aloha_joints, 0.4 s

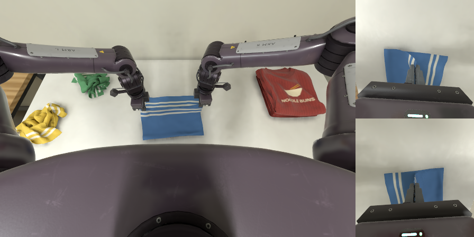R joints 93 28 -117 96 -65 1 65, 454 -117 916, -4 0 -100, -100 -6 4, 2. L joints 94 38 -119 103 -65 -1 67, 434 174 915, -4 0 -100, 100 6 -4, 2. Torso joints 821. Base. Head 0 66. Camera 115 0 1508, 40 0 -92, 0 -100 0
[1.636, 0.667, -2.073, 1.803, -1.126, -0.021, 1.170, 0.02, 1.619, 0.481, -2.040, 1.681, -1.133, 0.026, 1.133, 0.02, 0.821, 0.000, 0.000, 0.000, 0.001, 1.152]

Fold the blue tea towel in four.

[1.588, 0.595, -2.080, 1.640, -1.114, 0.051, 1.091, 0.00, 1.571, 0.408, -2.054, 1.503, -1.123, 0.102, 1.045, 0.00, 0.821, 0.000, 0.000, 0.000, 0.001, 1.152]
